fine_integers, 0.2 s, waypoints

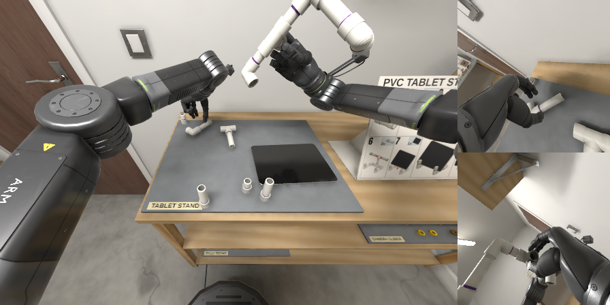R 564 -112 346, -61 69 40, 79 47 39, 19, tips 15 30 124, 24 62 125, 5 65 125, -11 43 56, -22 42 51. L 705 116 76, 0 -1 -100, -63 -78 0, 40, tips 15 -19 125, 24 -74 125, 6 -75 125, -10 -40 67, -21 -39 60. Base. Head 0 35. Camera 170 -1 409, 71 0 -71, 0 -100 0
56358,-11225,34599,-2464,-12073,-11351,1876,1453,2972,12371,2369,6212,12472,540,6484,12503,-1053,4276,5598,-2220,4215,5090,70485,11625,7639,29558,-10489,27,4036,1517,-1914,12457,2375,-7447,12506,625,-7452,12509,-973,-4028,6651,-2133,-3890,5965,0,0,0,5,6095

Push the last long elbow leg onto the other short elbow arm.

56344,-11217,34627,-2484,-12065,-11337,387,1857,5175,11579,2209,5284,12160,525,5191,11995,-1073,4300,5588,-2181,4219,5090,70424,11662,6829,29558,-10498,33,4042,1527,-1938,12377,2372,-7379,12528,622,-7373,12525,-976,-4032,6681,-2099,-3894,6034,8,21,3,-23,6113
